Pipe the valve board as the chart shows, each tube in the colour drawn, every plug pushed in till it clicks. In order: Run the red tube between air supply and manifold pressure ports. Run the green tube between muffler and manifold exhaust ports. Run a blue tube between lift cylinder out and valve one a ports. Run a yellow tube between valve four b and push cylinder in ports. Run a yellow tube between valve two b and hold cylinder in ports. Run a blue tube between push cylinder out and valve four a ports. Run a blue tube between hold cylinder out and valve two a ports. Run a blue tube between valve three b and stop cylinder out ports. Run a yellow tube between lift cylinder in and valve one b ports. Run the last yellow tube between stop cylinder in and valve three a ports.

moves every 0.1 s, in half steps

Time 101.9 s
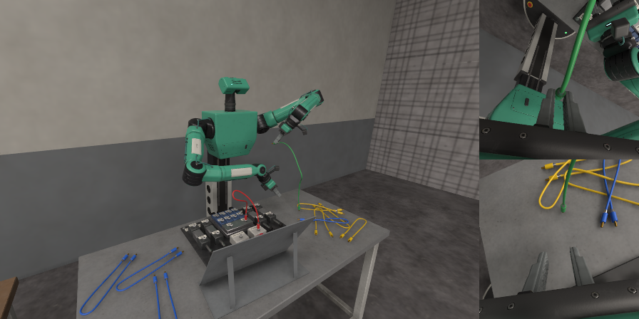C516 R559645553560578519531500405031e447590496 L553570573448581526455500411013e624508639

hold
hold
hold
hold
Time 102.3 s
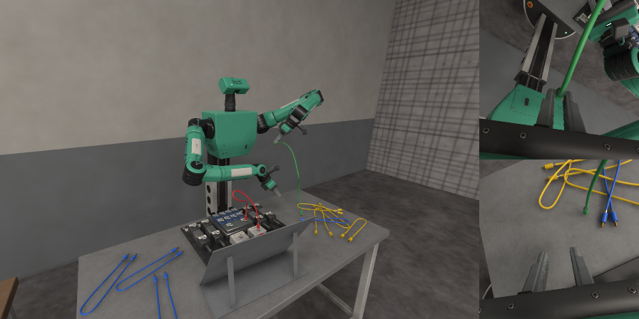C516 R559645553560578519531500405031e447590496 L553570573448581526455500411013e624508639

hold
hold
R505500496499506498500
R512500490499512496500
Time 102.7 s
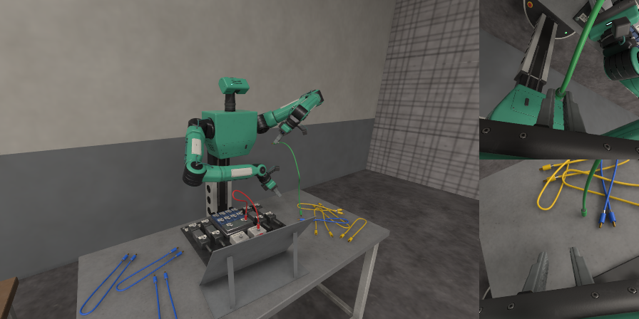C516 R560645552561577517528499404031e447591497 L553570573448581526455500411013e624508639

R521502485500520492500
R526502482499526490500
R529502478499530490500
R533504477499530490500
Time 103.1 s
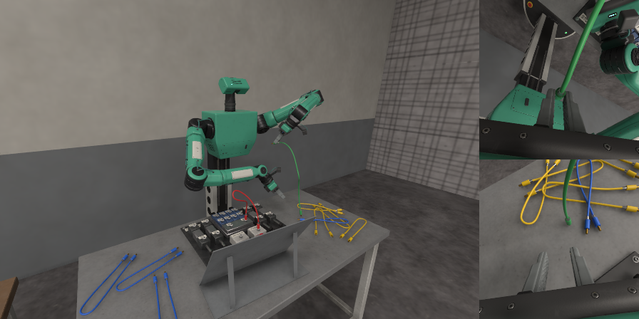C516 R566646548568573504509498400031e447598500 L553570573448581526455500411013e624508639

R538514480500524492500
R541524485498518494500
R537528492
R527524498499504498500
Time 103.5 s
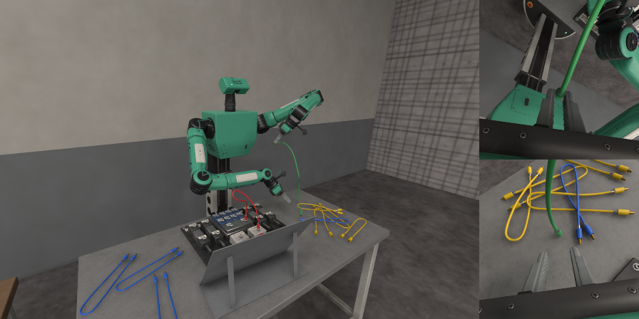C516 R575651545571571497498497400031e453605505 L554570573448581526455500411013e624508639

R513514500
hold
hold
hold
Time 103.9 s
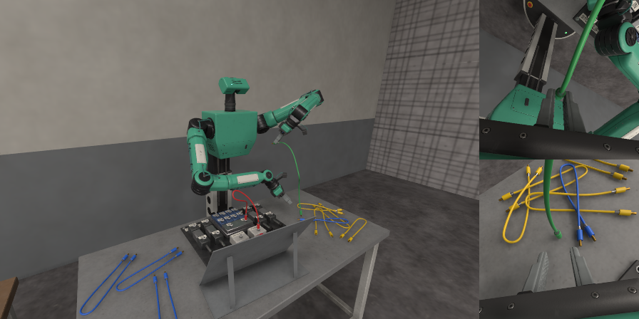C516 R576653545571570496498497400031e454607506 L553570573448581526455500411013e624508639

R509510503498500501500
R524524503496498501500
R537536503494498502500
R542542501494500500500
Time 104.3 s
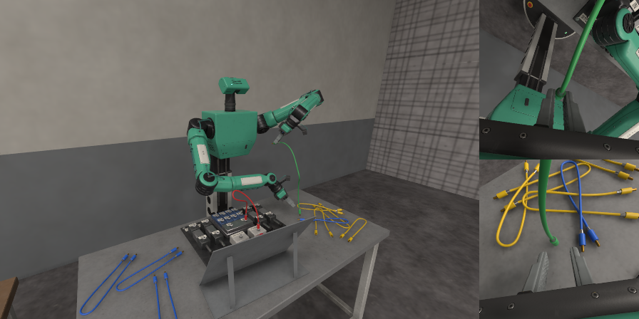C516 R582659545570571495498494400031e459608508 L553570573448581526455500411013e624508639

R540538502494500500500
R532534501
R527530500
R527528498
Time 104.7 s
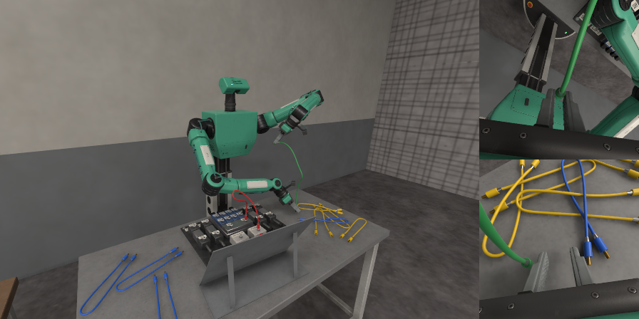C516 R590667545570571493499492400031e466611513 L553570573448581526455500411013e624508639

R525524499
R520520498
R510510499
hold
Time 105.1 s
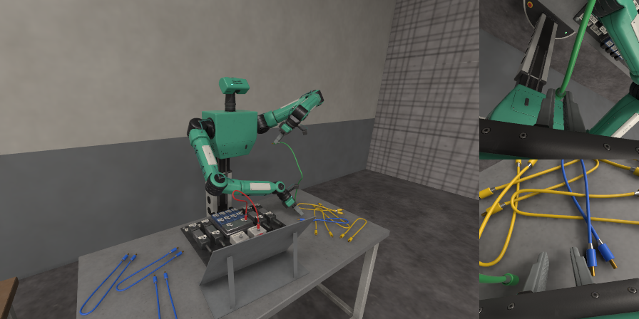C516 R594670545570571493499492400031e470612516 L554570573448581526455500411013e624508639

hold
hold
R486486502
R471472503
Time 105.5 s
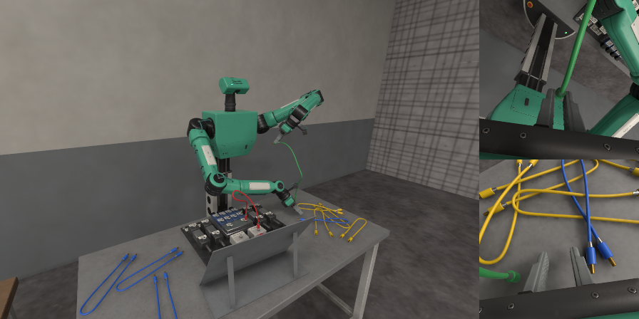C516 R592669545570571493498492400031e469612515 L554570573448581526455500411013e624508639

R461460504
R457458503
R461462504
R471472503
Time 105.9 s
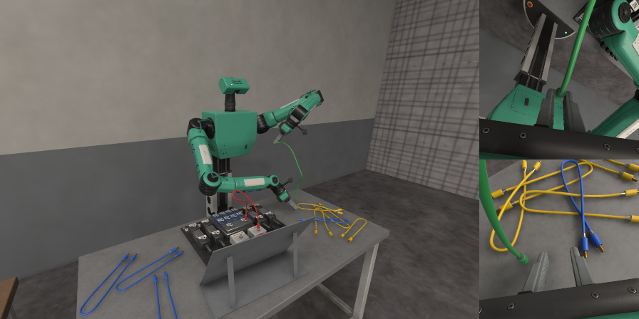C516 R584661545570571493498492400031e463609511 L553570573448581526455500411013e624508639

R484486503
R494494502
R498498501
hold
hold
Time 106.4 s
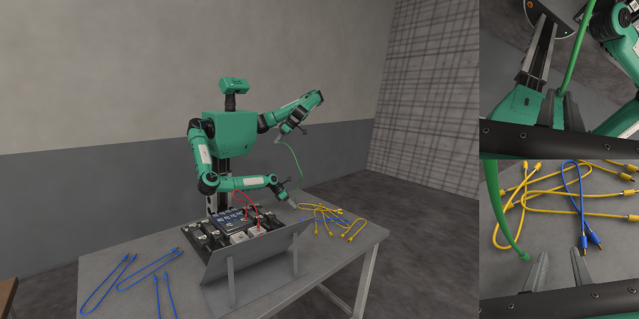C516 R583660546570571493498492400031e461609510 L554570573448581526455500411013e624508639

R493498517505498503500
R486496536510496505500
R480494550515494508500
R480494557518494509500
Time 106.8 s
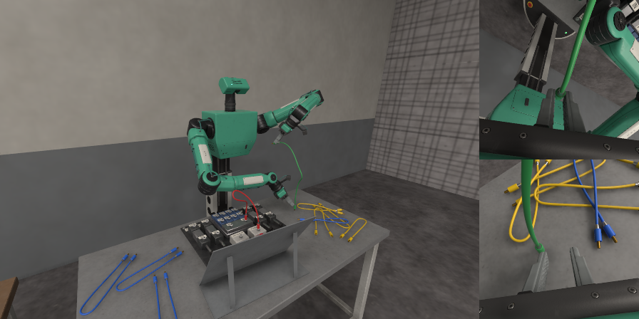C516 R580659553567574502502500400031e462608509 L553570573448581526455500411013e624508639

R482494550516494510500
R487494538513496507500e505502503
R491496519
R496498508
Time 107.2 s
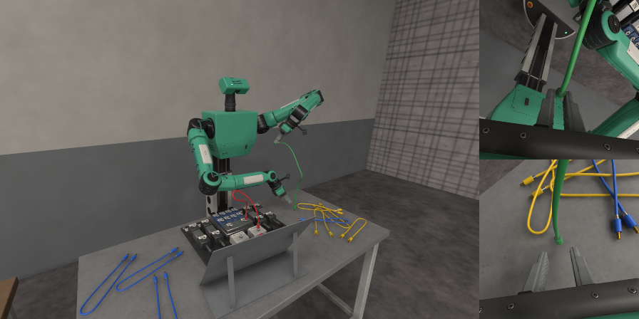C516 R578659560564576508504508400031e463608510 L553570573448581526455500411013e624508639

hold
hold
R509514501
R522528504503502501500
R529536506
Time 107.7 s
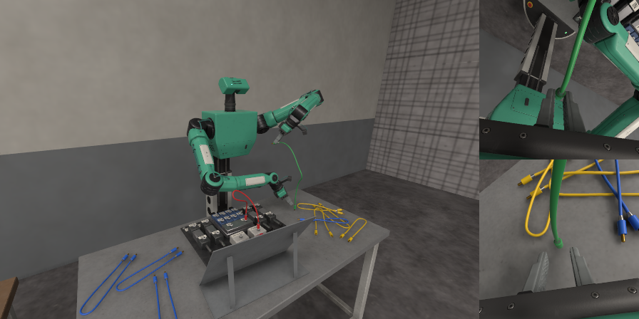C516 R582663560564577509503509400031e465610512 L553570573448581526455500411013e624508639

R529536506500500500500
R527534506
R523526505
R511514503
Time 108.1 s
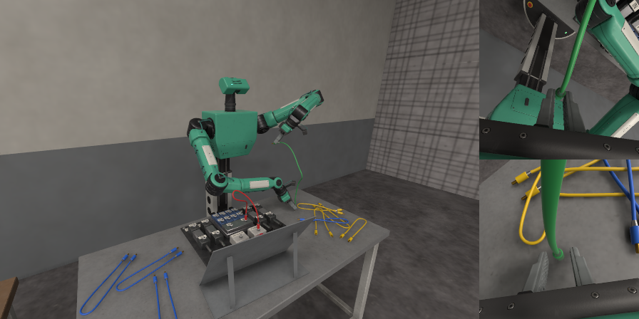C516 R588670561564577509503509400031e470612516 L554570573448581526455500411013e624508639

hold
hold
hold
hold
R498498501500500500468
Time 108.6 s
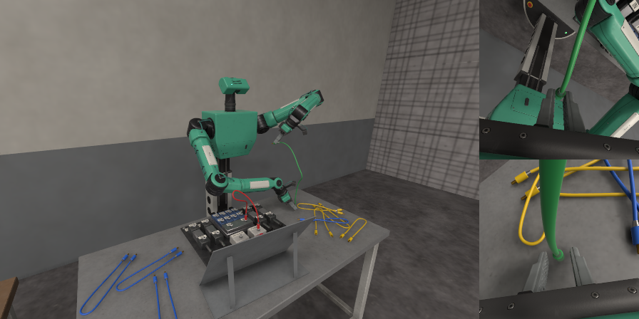C516 R588670561564577509503509400031e471612516 L553570573448581526455500411013e624508639

hold
hold
hold
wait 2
R497488490502508499500
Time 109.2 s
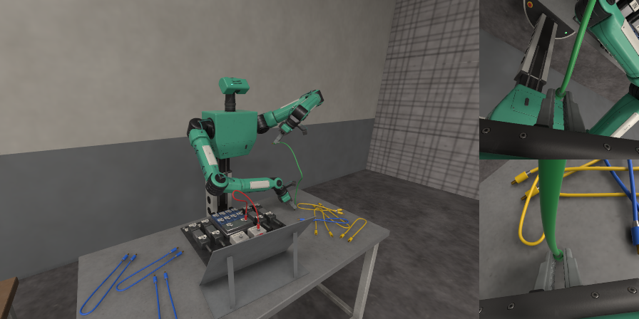C516 R588670561563577509503509400012e471612516 L554570573448581526455500411013e624508639

R497476482506516498500
R497464471508524500500 L494498500498504501500
R497454465511530501500 L489498499496508499500
R498450459511534501500 L487498498494514500500
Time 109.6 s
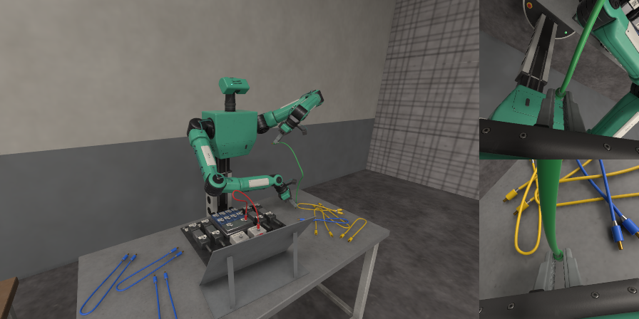C516 R588663556564576503487514402012e469613515 L553570573449582527452499412013e624508639

R496450455511536501500 L484498497492518500500
R494450454509536503500 L484500495492520500500
R491452452508536506500e502498499 L482500495490524501500
R487458452505536509500 L482498495490526501500
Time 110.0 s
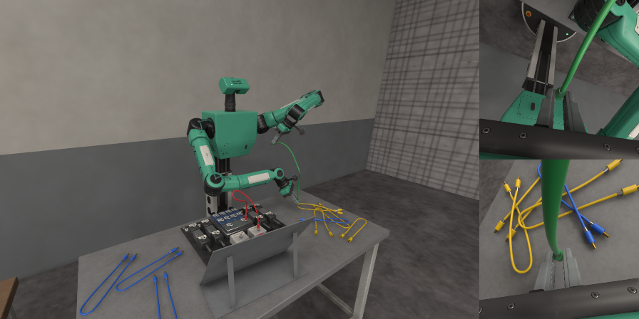C516 R587653545562578491461521410012e467612515 L550570572452583529439493421013e623508634

R483464451504536511500 L482498495489524499500e490496476
R480464450500536515500 L482498495487524500500e490496476
R476466451501536516500 L480500496488526502500e492500475
R476468451501536516500 L480502496488526502500
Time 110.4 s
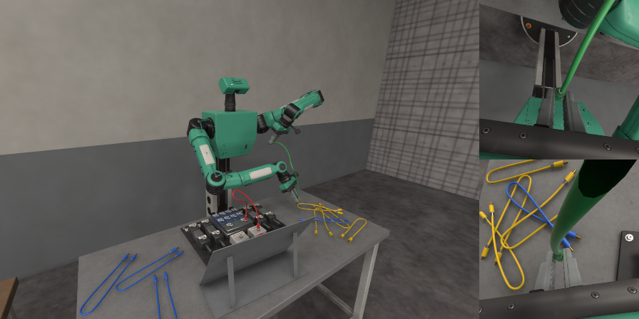C516 R583645535549584478436517425012e470609513 L547570571458585530425486435013e621507629

R476470451499534517500 L477504495488524502500
R474470451499534517500 L474504491487524500500
R475468453501534516500 L472506492485522500500
R475468453501534516500 L470508491484522503500
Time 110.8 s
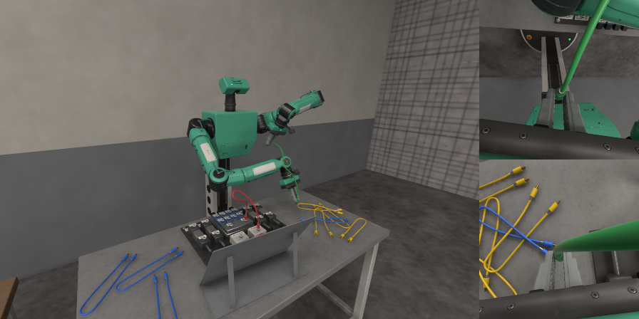C516 R578639524531589468418509444012e474604512 L542572569463588529415480451013e620508624

R473468454499534517500e526450483 L468510491484522503500e489504472
R473470454497536518500e526428475 L465512490484522501500e487500471
R473468454497536518500e526420475 L463514489484522501500e489504470
R474468456499534517500e524432482 L462516487482522503500e488508468
